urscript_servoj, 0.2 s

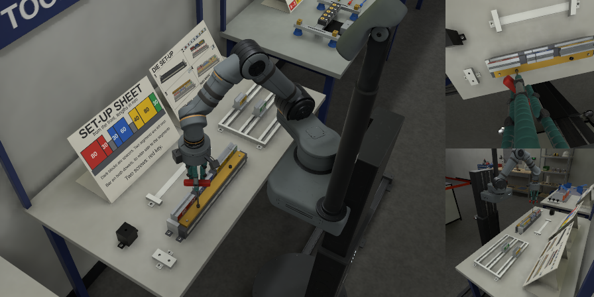R joints 31 -88 31 108 -12 48 14, 384 221 1042, -1 0 -100, 51 -86 -1, 27. Torso joints 884. Base. Camera -223 1033 2295, 36 -58 -73, -85 -53 0
servoj([0.5332, -1.5359, 0.5362, 1.8924, -0.2041, 0.8317, 0.2384])
rq_move(202)
set_torso([0.884])
set_base([0.000, 0.000, 0.0000])

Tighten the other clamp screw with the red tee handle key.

servoj([0.5566, -1.5642, 0.5312, 1.9020, -0.2072, 0.8133, 0.7258])
rq_move(221)
